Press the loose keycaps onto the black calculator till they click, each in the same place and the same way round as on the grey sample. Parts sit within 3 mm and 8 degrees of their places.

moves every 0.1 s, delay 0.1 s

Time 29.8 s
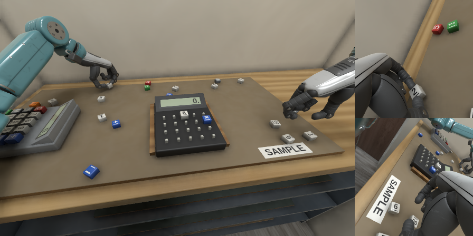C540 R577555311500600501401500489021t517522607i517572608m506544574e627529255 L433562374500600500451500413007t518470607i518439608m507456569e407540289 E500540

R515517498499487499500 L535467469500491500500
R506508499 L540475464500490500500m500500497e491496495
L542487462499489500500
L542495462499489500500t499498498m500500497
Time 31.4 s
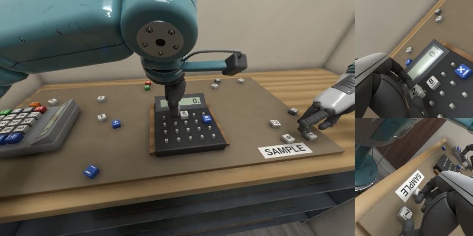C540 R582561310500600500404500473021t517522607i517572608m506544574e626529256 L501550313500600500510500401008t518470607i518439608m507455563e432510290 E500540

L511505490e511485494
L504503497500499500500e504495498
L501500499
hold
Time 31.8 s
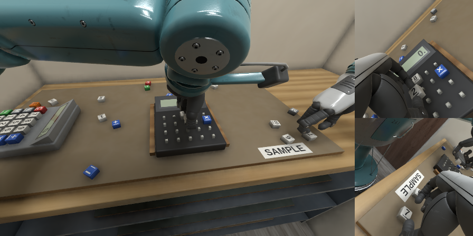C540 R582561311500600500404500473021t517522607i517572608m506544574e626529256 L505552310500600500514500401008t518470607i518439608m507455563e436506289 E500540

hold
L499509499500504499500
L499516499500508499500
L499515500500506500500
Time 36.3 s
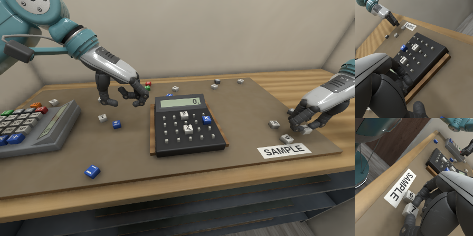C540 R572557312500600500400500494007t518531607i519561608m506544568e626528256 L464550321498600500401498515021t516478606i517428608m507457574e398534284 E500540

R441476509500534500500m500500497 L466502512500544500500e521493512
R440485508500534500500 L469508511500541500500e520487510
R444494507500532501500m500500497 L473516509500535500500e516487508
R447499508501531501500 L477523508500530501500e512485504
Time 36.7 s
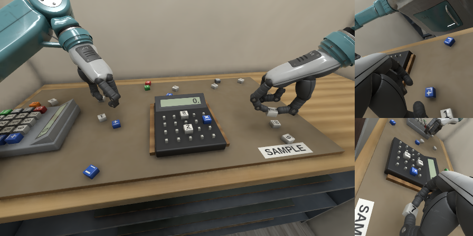C540 R548549315501600499409501541007t518531607i519561609m506544565e621519261 L451553326501600500425501567021t516478606i517428608m507457574e405530287 E500540

R444501508501533501500 L483523506500522501500e509485502
R439501508501535501500i500494497m500501498 L487519504500515501500e506490501
R436500508501537501500 L493511502500508501500e503496500
R436501509501537500500 L498504501
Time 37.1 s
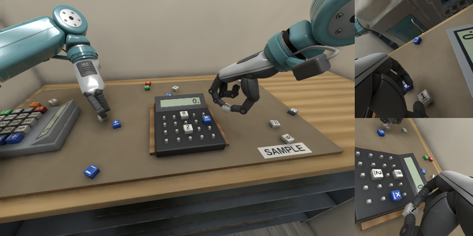C540 R523549318500600499440501580008t518531607i518561608m506545563e605505271 L446561328501600499444501583021t516478606i517428608m507457574e408527288 E500540

R440501509501535500500e428463522
R446502507501531500500e429471515
R461504505501523500500e444483509
R476506504501515500500e463492505
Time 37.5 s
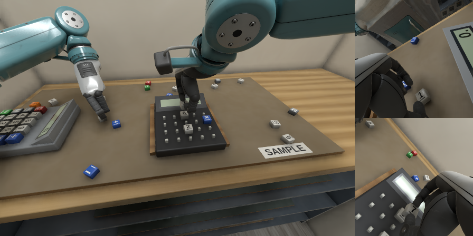C540 R501550321501600499479501598008t518531607i518561608m506545562e577493278 L446561328500600499444501583021t516478606i517428608m507457574e408526288 E500540

R489504502
R496501500501502501500
hold
hold
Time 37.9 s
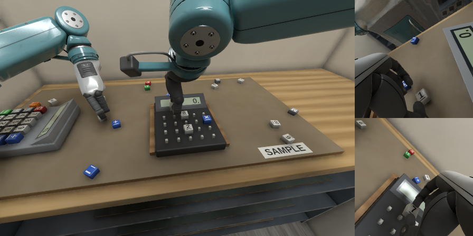C540 R498551322500600500486500599008t518531607i518561608m506545562e573492279 L446561328500600500444500583021t516478606i517428608m507457574e408526288 E500540

hold
R500508500500499500500
R501516500500498499500
R501516500
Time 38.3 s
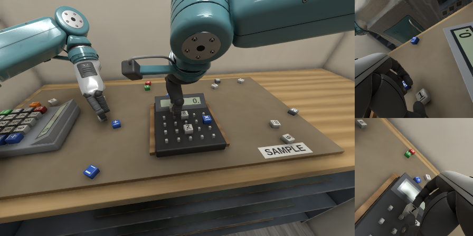C540 R498554322500600500484500599008t518531607i518561608m506545562e573494279 L446561328500600500444500583021t516478606i517428608m507457574e408526288 E500540

R500510500500499500500
R500507500
R500505500
R500503500
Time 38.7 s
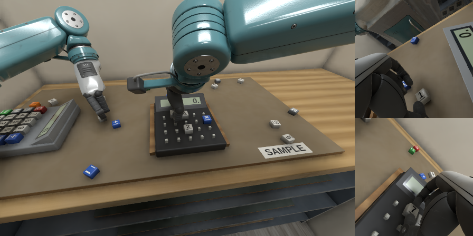C540 R498558322500600500484500599008t518531607i518561608m506545562e573495281 L446561328500600500444500583021t516478606i517428608m507457574e408526288 E500540

hold
hold
R500501500t500501499i501496498
R500502500i500498499
Rt500499500i500501500
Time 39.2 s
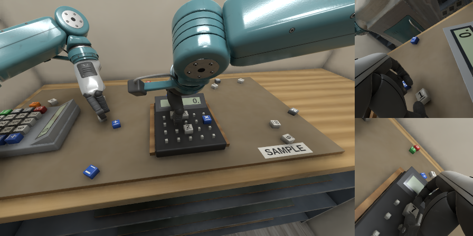C540 R498559322500600500484500599008t518531607i518561608m506545562e573495281 L446561328500600500444500583021t516478606i517428608m507457574e408526288 E500540

Rt500498500i500501500
Rt500497501i500502500
R500499500t500497501i500502500
R500495499499500500500t499497500i499503500
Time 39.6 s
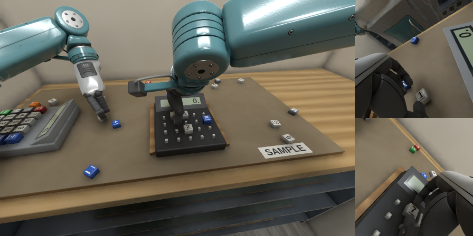C540 R498559322500600500483500599012t518528608i518564609m506545562e573495281 L446561328500600500444500583021t516478606i517428608m507457574e408526288 E500540

R500491497497500500500t499499499i499503499m500499505
R501492492495500499500i500502499m500499506
R502497488493500499500t500501499m500500506
R502507491495500499500m500500506
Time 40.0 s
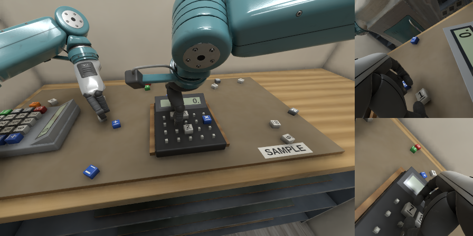C540 R499556318501600493484507598014t517527607i517567608m506544568e573495280 L446561328500600500444500583021t516478606i517428608m507457574e408526288 E500540

R501514497m500500505e499502502
R500512499m500499504
hold
Ri499501503
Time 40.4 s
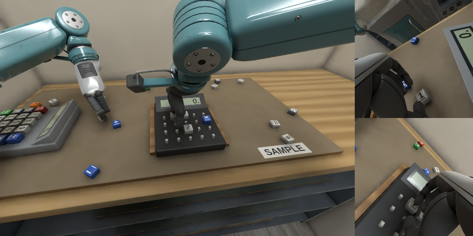C540 R499558318501600493484507598013t517527606i518566605m506543573e573495281 L446561328500600500444500583021t516478606i517428608m507457574e408527288 E500540

hold
Ri499501504
R501503498t499495501i498508504 L500504500t501496500i501505500
R501494498i498509504m500500501 L499512500
R504487500498503499500t499496500i498509503 L499514500t501496500i501505500
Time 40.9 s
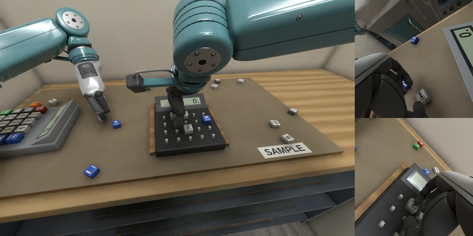C540 R499557318501600493483507598016t517525607i517568607m506543574e574495280 L446562328500600500444500583018t517476606i517431608m507457574e407528288 E500540

R511483501499508500500t500498499 L500509500i500505500
R524484500500517500500i500499499e511495493 L500504500t500498500i500505500
R539487501501528500500i501497498e517500495 Lt500498500i500505500
R550492502502537499500e520503496 Lt500497500i500505500
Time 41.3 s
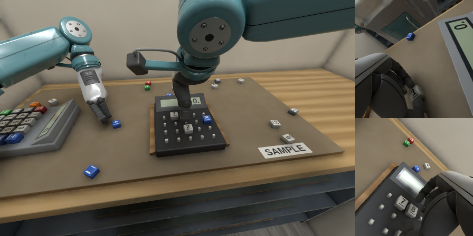C540 R506551318500600492502508600022t517522606i516574609m506543574e578493278 L445566328500600500444500583011t517473606i518437608m507457574e407529288 E500540

R558496502502543499500e518500493 Lt501496500i501505500
R561499502502545498500i500499500e516496490 Lt500501500i500501500
R562500502502546498500e514496490 Lt500499499i500502498m500500499
R561501501501546497500e513498492 Lt500497498i501504497m500500497
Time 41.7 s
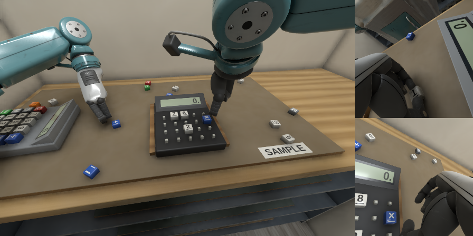C540 R530549319497600496559505580021t516521606i517572608m506543574e586492274 L445566328500600500444500583009t517472607i518439608m507457574e407529288 E500540

R561503502501546497500e512501494 L500500500
R559510502501545497500e513505497 L502495499500498500500t500496498i501505498m500500497
R555521502501542497500e513511502 L506487498500493500500t500497499m500500497
R545526502500534497500e510513505 L512476496500483500500m500500497
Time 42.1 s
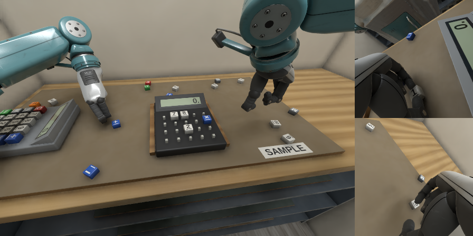C540 R555552319498600500596502527021t516521606i517572608m506543574e592495272 L446564327500600500442500581007t518470606i518439608m507457571e406528287 E500540

R531525501500523498500 L519467494500472500500m500500497
R517517500500513498500 L524467492500464500500e481481485
R507508500 L528475491500459500500m500500497
L529486490500456500500
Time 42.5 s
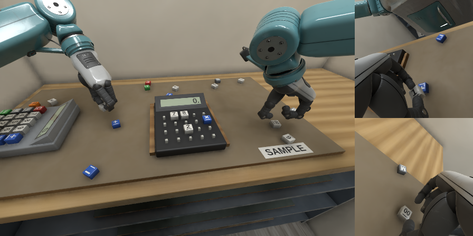C540 R567561320500600500600500497021t516521606i517572608m506543574e594498274 L454552325499600500413499549007t518470607i518439608m507457567e399521282 E500540

L530495490500456499500m500500497
L530499489500456499500e481486480
L530500489501455499500
L530500489501455499500m500499499
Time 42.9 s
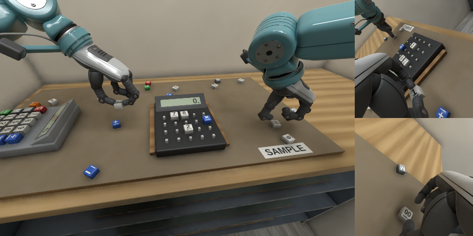C540 R567561320501600500600499497021t516521606i517572608m506543574e594498274 L467549320499600499401499487007t518469607i518439608m507457564e391515273 E500540

L529500489501457499500
L529500489501458499500e516464492
L529500489500458499500e527458494
L529500489500457500500e536465503
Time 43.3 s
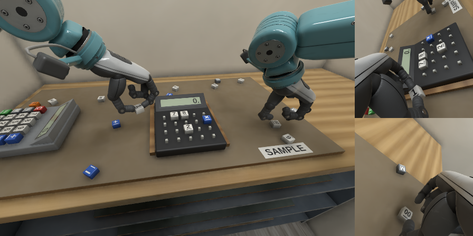C540 R567561320501600500600499497021t516521606i517572608m506543574e594498274 L480549316499600500428499431007t518469607i518439608m507456563e397501270 E500540

L530501489501456500500e544480515
L530500490501456499500e550488520
L529501490501459499500e556488517
R500499500 L525501491501465500500e552491513
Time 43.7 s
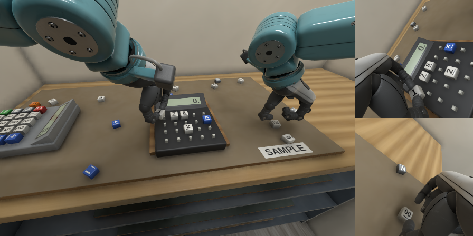C540 R567561320501600500600499497021t516521606i517572608m506543574e594498274 L492549311500600500482500402007t518469607i518439608m507456563e418493276 E500540

L517504493500476500500e539496508
L509506496500486500500e523499504
L504504498500494500500e510499501
hold
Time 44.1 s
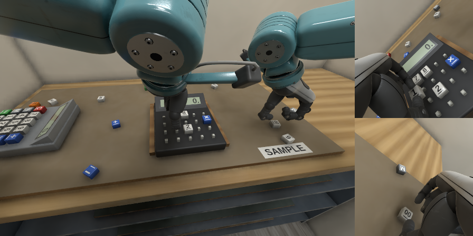C540 R567561320501600500600499497021t516521606i517572608m506543574e594498274 L498551308500600500513500401007t518469607i518439608m507456563e429492279 E500540

hold
L500500500500500500500
hold
L500501500
L500507500500501500500
L500514500500502500500
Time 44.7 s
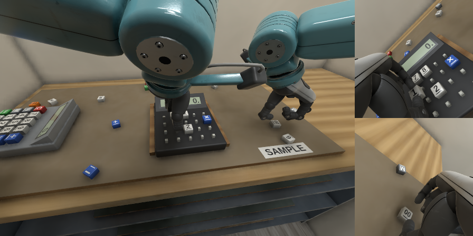C540 R567561320501600500600499498021t516521606i517572608m506543574e594498274 L499551308500600500514500401007t518469607i518439608m507456563e430492279 E500540

L500515500
L500511500
L500507499
L500506500
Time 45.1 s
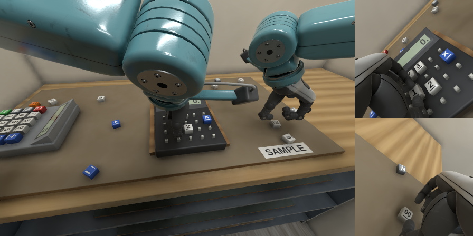C540 R567561320501600500600499497021t516521606i517572608m506543574e594498274 L499557308500600500512500401007t518469607i518439608m507456563e430494281 E500540

L500504500
hold
hold
L500501500t499498499i501505498
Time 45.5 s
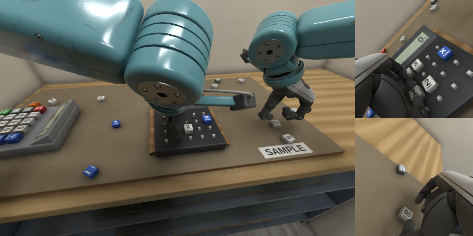C540 R567561320501600500600499497021t516521606i517572608m506543574e594498274 L499558308500600500512500401007t518469607i518439608m507456563e430495281 E500540

L500502500t499499499i500502499
Lt500501500i500499500
hold
Lt500502500i500498500
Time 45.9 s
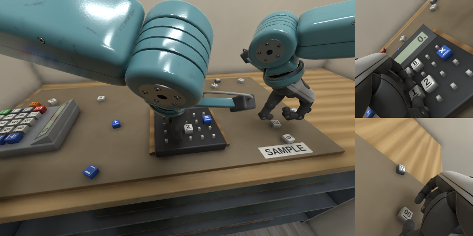C540 R567561320501600500600499498021t516521606i517572608m506543574e594498274 L499559308500600500512500401009t518471607i518437609m507456563e430495281 E500540

L500499500t500503500i500498500
L500495499499500499500t500504500i500497499
L500491497497500499500t500502500i500496500m500500502
L501492492495500499500t499500500i499498500m500501506
L501497488493500499500m500502507
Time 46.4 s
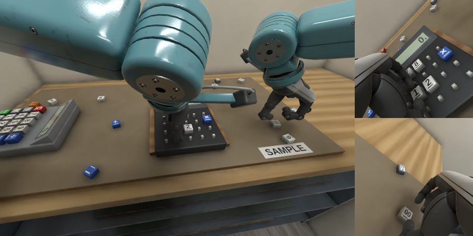C540 R567561320501600500600499498021t516521606i517572608m506543574e594498274 L499556307501600497512497401014t518474607i518434608m507456565e429495281 E500540

L501507491494500500500m500501507
L500514497m500500505
L500512500
hold
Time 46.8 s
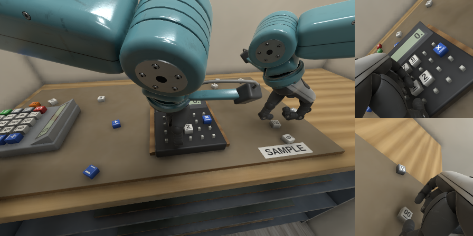C540 R567561320501600500600499497021t516521606i517572608m506543574e594498274 L499558305501600492513492401013t517473607i518435606m507457573e429496282 E500540

L500509498
Li499498503
hold
R500504500t501505501i501495500 L500503498t499505500i498491504e501498499
R501511500500501501500 L500494498i498490504
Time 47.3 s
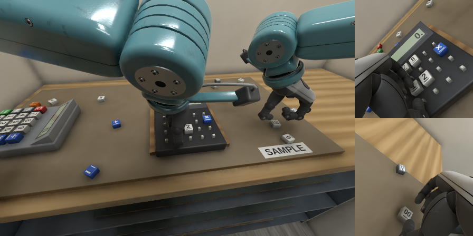C540 R567561320501600500600499497021t516522606i517572608m506543574e594498274 L499558304502600493513493401013t517473607i518434606m507457573e429495281 E500540

R501513500i501495500 L496486501499500500500i498489504
R501509501t500502500i500495500 L489483505500498500500i499495501m500500501
R500503500t500502499i500495500 L476484509501495500500i500502499
Rt500502500i500495500 L462487514502493501500i501504498
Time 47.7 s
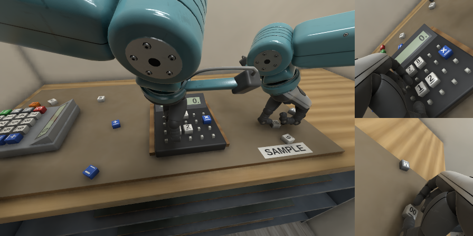C540 R567565320500600500600500497012t517527607i518565608m506543574e595500275 L496552305501600492514492401023t516478607i516424610m507457574e424494279 E500540

Rt501503500i501495500 L449493520503490501500e461502488
Rt501503500i501495500 L442499522503489501500e458506486
Rt500499499i500499499 L442508522503489501500e459512488
Rt499501498i500498498m500500499 L445520521503489501500e464518492
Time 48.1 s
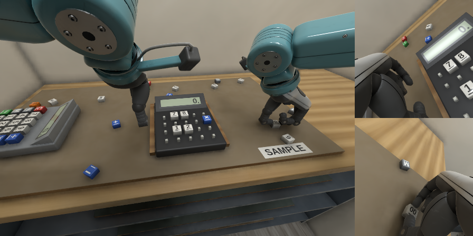C540 R567565320500600500600500497008t518529607i518560609m507543574e595500275 L474550314502600496528496404021t516478607i517428608m507457574e407497274 E500540

Rt500504498i501497497m500500497 L455527517503491502500e472518495
Rt500504499 L469525511502494502500
R497495499500497499500t500504499i500496498m500500497 L484517507501496501500
R491487497500492499500i500495498m500500497 L494508503
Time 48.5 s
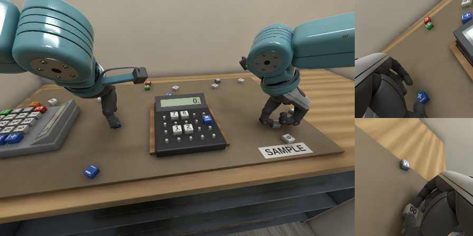C540 R567565320500600500600500497007t518530606i519561608m507543572e595500275 L457560320500600499539499408021t516478607i517428608m507457574e398503272 E500540

R480477494500483500500m500500497
R467467490500472501500m500500497
R456467487500463500500e491480488
R450476486500458500500t500502498m500500497e490483491
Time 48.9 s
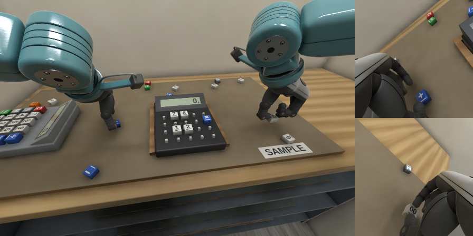C540 R556554317500600500596500528007t518531607i518562608m507543568e592493271 L456561320500600500540500408021t516478607i517428608m507457574e398503272 E500540

R448487485499456500500e492490496
R448495485499455501500m500500497e493495499
R447500485499455501500e495506508
R446500485500455501500e497513514
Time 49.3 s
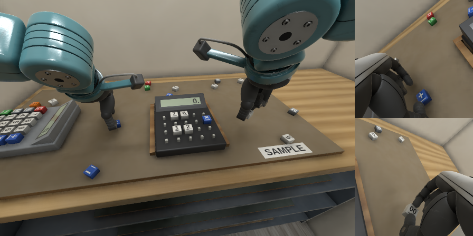C540 R535549310501600500559500581007t518531606i518561608m507543565e589491271 L457561321500600500540500408021t516478607i517428608m507457574e398503273 E500540

R448501486500457501500m500501498e495511513
R451501487500459501500e493508511
R460503489499467501500e494508510
R473506493499477501500e496509509
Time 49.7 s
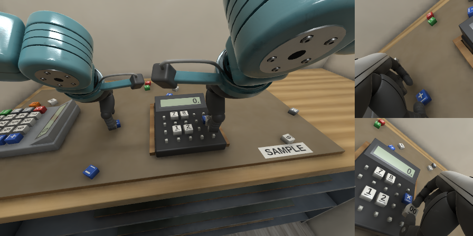C540 R513549304501600500502500600007t518531606i518561608m507544563e585495276 L457561321500600500540500408021t516478607i517428608m507457574e398503272 E500540

R485507497499487501500e499505505
R494503499e501502502
hold
R500501500500500501500
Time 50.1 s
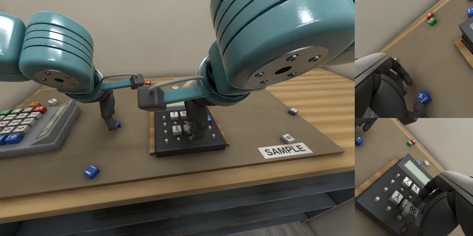C540 R508551303501600500485500599007t518531606i518561608m507544562e585496278 L457561321500600500540500408021t516478607i517428608m507457574e398503273 E500540

hold
hold
R500507500500499500500
R500514500500497500500
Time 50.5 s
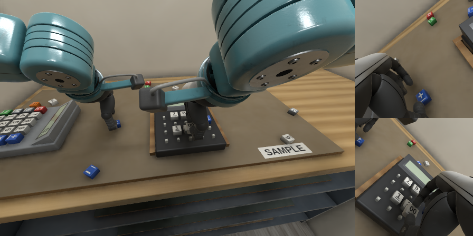C540 R508552303500600500485500599007t518531606i518562608m507544562e585497278 L457561321500600500540500408021t516478607i517428608m507457574e398503273 E500540

R500514500
R500510500
R500507500
R500506500
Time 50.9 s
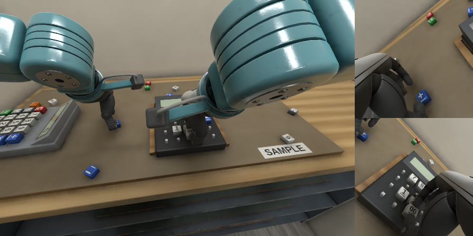C540 R508557303500600500483500598007t518531606i518561608m507544562e585499280 L457561321500600500540500408021t516478607i517428608m507457574e398503273 E500540

hold
hold
R500503500t499501499i501496498
Ri500499500
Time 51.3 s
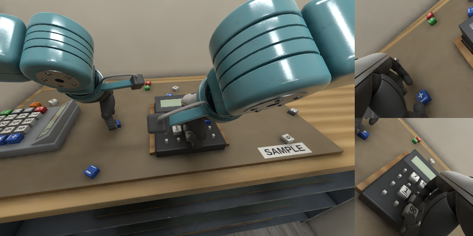C540 R508558303500600500483500598007t518531606i518561608m507544562e585499280 L457561321500600500540500408021t516478607i517428608m507457574e398503273 E500540

R500503500t500499500i500501500
Ri500502500
Rt500497500i500503500
Rt500497500
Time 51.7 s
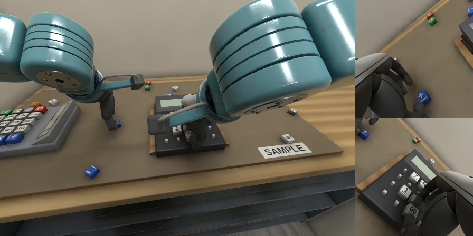C540 R508558303500600500483500598009t518530606i518562606m507544562e585500280 L457561321500600500540500408021t516478607i517428608m507457574e398503273 E500540

R500497498498500500500t500498500i499504502
R500493496497500499500i499505502
R501493493495500499500i499504501m500500502
R502498489493500499500i500501500m500499506
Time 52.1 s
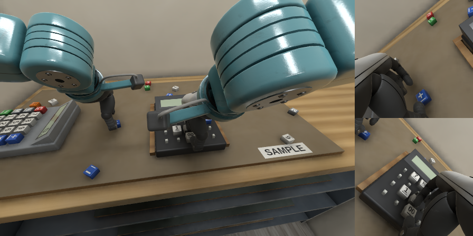C540 R508556301501600497483503598013t518527606i517566608m507544563e585499279 L457561321500600500540500408021t516478607i517428608m507457574e398503272 E500540

R502507492495500499500t499500500
R501514497m500500506
R500512499m500500506
R501509498
